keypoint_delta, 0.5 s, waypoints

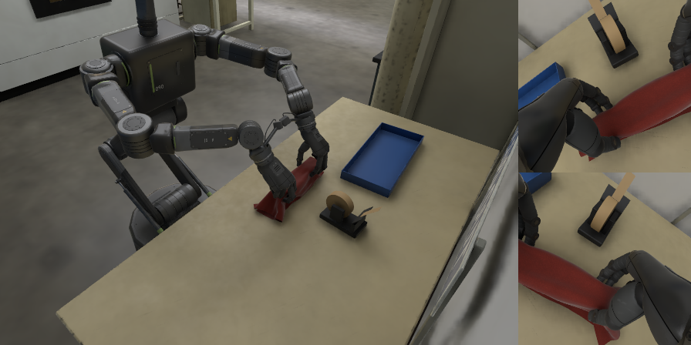R 72 735 775, 2 98 17, 77 10 -63, 41, tips 15 11 125, 25 67 127, 5 68 127, -11 43 56, -22 42 51. L 166 736 894, -18 98 -5, -77 -11 62, 40, tips 15 -12 125, 25 -68 127, 4 -67 126, -10 -43 56, -22 -42 51. Base. Camera 1592, 0 64 76, 100 0 0

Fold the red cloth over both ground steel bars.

R465522528534507471512493490t505549484i495474490m500476490r500500500l500500500 L467521527532508475509495493t504452484i496525491m501522490r500500500l501500500 B500500500
